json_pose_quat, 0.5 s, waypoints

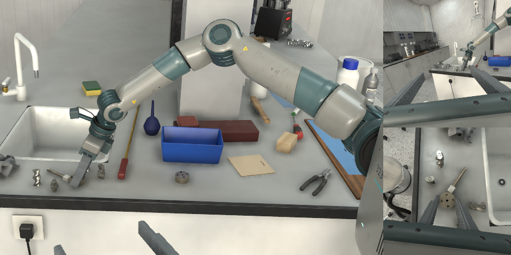R 781 -479 18, 38 -6 -92, -15 -99 0, 43. L 634 99 265, 48 -87 -7, -88 -48 0, 128. Camera 558 683 752, -7 -90 -43, -100 4 7
{"right": {"position": [0.781, -0.479, 0.018], "rotation": [0.015, 0.977, -0.074, 0.198], "gripper": 0.043}, "left": {"position": [0.634, 0.099, 0.265], "rotation": [0.345, 0.629, -0.374, 0.587], "gripper": 0.128}}

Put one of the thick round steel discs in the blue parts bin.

{"right": {"position": [0.781, -0.479, 0.059], "rotation": [0.016, 0.977, -0.074, 0.198], "gripper": 0.033}, "left": {"rotation": [0.346, 0.629, -0.374, 0.588]}}
